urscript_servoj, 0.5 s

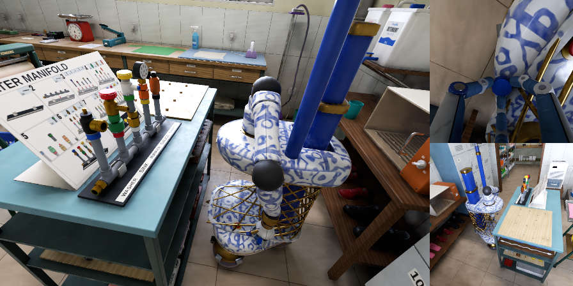R joints -92 110 16 96 32 -30 149, -50 194 279, 0 -1 -100, -1 -100 1, 33, tips 0 -24 146, 22 13 146, -21 12 146. Torso joints 412. Base. Camera 150 754 1235, 10 -81 -58, -98 -16 6
servoj([-1.6079, 1.9193, 0.2877, 1.6766, 0.5589, -0.5311, 2.5931])
rq_move(196)
set_thumb([0.000, -0.024, 0.146])
set_index([0.022, 0.013, 0.146])
set_middle([-0.021, 0.012, 0.146])
set_torso([0.412])
set_base([0.000, 0.000, 0.0000])

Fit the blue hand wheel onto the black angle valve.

servoj([-1.6102, 1.9288, 0.2864, 1.6625, 0.5589, -0.5263, 2.5920])
rq_move(224)
set_thumb([0.000, -0.009, 0.140])
set_index([0.004, 0.003, 0.137])
set_middle([-0.003, 0.002, 0.137])
set_torso([0.433])
set_base([0.000, 0.000, -0.0002])
